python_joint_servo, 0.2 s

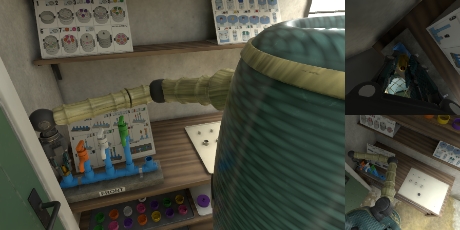R joints 66 46 108 92 -107 -91 -104, 800 -263 153, 0 -1 -100, -54 -84 0, 24. Torso joints 788. Base. Camera 225 255 722, 16 -86 -48, -99 -16 -4
arm.servo_j([1.149, 0.797, 1.885, 1.611, -1.865, -1.590, -1.808])
arm.gripper.move(0.024)
torso.move(0.788)
base.move(0.000, 0.000, 0.000)

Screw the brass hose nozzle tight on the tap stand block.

arm.servo_j([1.162, 0.801, 1.864, 1.611, -1.856, -1.577, -2.067])
torso.move(0.790)
